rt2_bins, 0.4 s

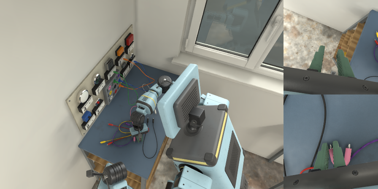R 432 25 16, -17 19 -97, 70 71 1, 11. L 450 416 293, 41 9 -91, 18 -98 -1, 28. Base. Camera 177 586 1279, 25 -57 -78, -91 -42 1

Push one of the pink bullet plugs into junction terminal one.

0 128 128 129 129 128 128 194 128 128 128 128 128 128 190 128 128 128
